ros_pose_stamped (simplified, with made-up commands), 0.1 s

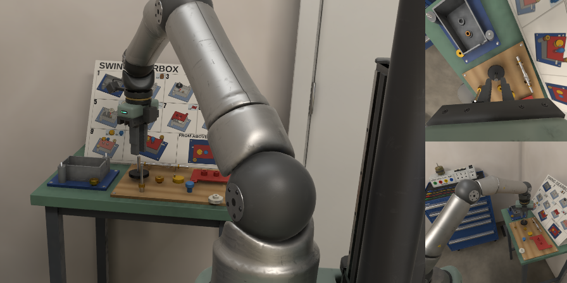R 320 -589 84, 0 0 -100, -44 -90 0, 20. Base. Camera 103 604 502, 2 -95 -31, -100 -4 4
pose: {position: {x: 0.3197, y: -0.5890, z: 0.0841}, orientation: {x: 0.974, y: -0.228, z: 0.002, w: 0.002}}
gripper: {position: 0.0199}
base: {forward: 0.0000, left: 0.0000, turn_left: 0.000}

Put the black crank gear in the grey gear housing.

pose: {position: {x: 0.3191, y: -0.5890, z: 0.0606}, orientation: {x: 0.974, y: -0.228, z: 0.001, w: 0.001}}
